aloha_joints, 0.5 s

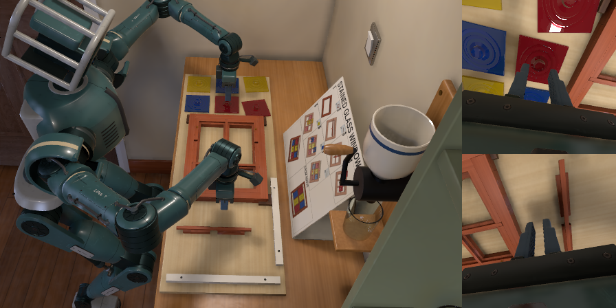R joints 109 44 -107 104 -77 83 -122, 454 -187 81, 1 0 -100, 0 -100 0, 15. L joints 114 57 -116 102 101 -82 41, 459 301 66, 0 0 -100, 0 -100 0, 32. Torso joints 252. Base. Camera 438 -934 1118, 2 67 -74, 100 1 4
[1.983, 1.002, -2.024, 1.774, 1.767, -1.430, 0.708, 0.29, 1.910, 0.762, -1.872, 1.816, -1.351, 1.448, -2.138, 0.13, 0.252, 0.000, 0.000, 0.000]

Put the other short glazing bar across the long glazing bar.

[1.984, 1.002, -2.024, 1.774, 1.766, -1.430, 0.708, 0.29, 1.897, 0.910, -1.888, 1.857, -1.398, 1.461, -2.236, 0.13, 0.252, 0.000, 0.000, 0.000]
